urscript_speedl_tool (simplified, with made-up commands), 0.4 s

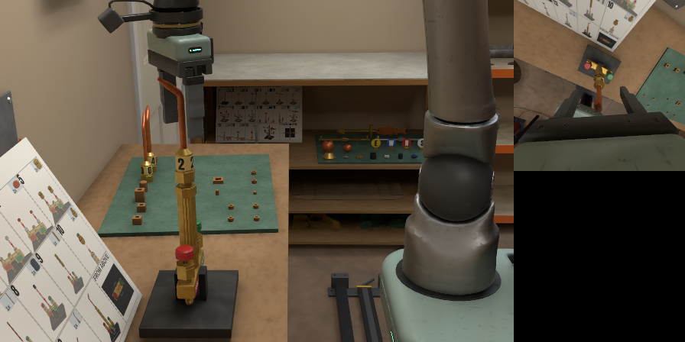R -107 253 891, 0 100 0, -48 0 88, 76. Base. Camera 549, -1 35 94, 100 2 0

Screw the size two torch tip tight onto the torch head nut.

speedl(in_tool([0.000, 0.000, 0.000, 0.00, 0.00, -0.01]), a=5)
rq_move(255)
set_base([0.000, 0.000, 0.000])
